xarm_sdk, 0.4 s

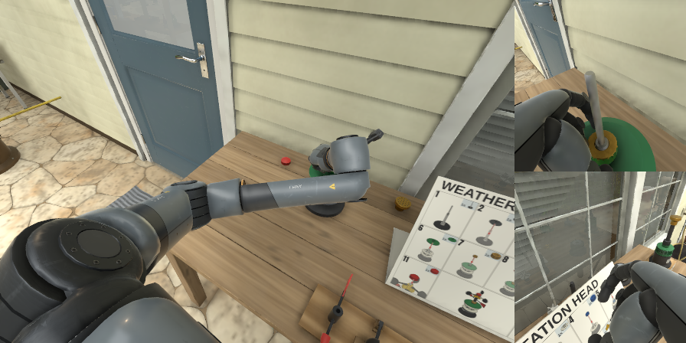R 595 -324 1082, 46 33 -82, 48 -87 -9, 25, tips 17 18 108, 26 74 109, 6 44 75, -13 40 67. L 670 170 914, 43 -21 -88, -31 -95 7, 27, tips 17 -16 108, 27 -76 109, 6 -44 75, -13 -40 66. Base. Head 36 44. Camera 117 47 1402, 58 42 -69, 58 -81 0
right.set_servo_cartesian([595.3, -324.2, 1081.7, -173.9, -34.0, 25.4])
right.set_gripper_position(217)
right.move_thumb(17.3, 18.1, 108.1)
right.move_index(26.5, 74.3, 109.2)
right.move_middle(5.6, 44.0, 74.9)
right.move_ring(-13.1, 40.2, 66.7)
left.set_servo_cartesian([670.2, 169.8, 913.9, 175.5, -28.5, -16.1])
left.set_gripper_position(242)
left.move_thumb(17.4, -16.2, 107.9)
left.move_index(26.7, -76.4, 108.9)
left.move_middle(5.6, -43.7, 74.9)
left.move_ring(-13.1, -40.1, 66.2)
base.move(0.0, 0.0, 0.0)
head.move(35.6, 44.0)

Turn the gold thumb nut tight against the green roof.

right.set_servo_cartesian([595.1, -324.1, 1082.0, -173.9, -34.1, 25.4])
right.set_gripper_position(220)
right.move_thumb(17.4, 18.2, 108.1)
right.move_index(26.6, 74.3, 109.1)
right.move_middle(5.6, 43.7, 74.6)
right.move_ring(-13.3, 40.6, 66.4)
left.set_servo_cartesian([669.7, 168.6, 913.3, 175.8, -27.8, -5.3])
left.set_gripper_position(244)
left.move_thumb(17.5, -16.2, 107.9)
left.move_index(26.9, -76.5, 109.3)
left.move_middle(5.6, -43.7, 75.0)
left.move_ring(-13.3, -39.9, 65.5)
base.move(0.1, 0.0, 0.0)
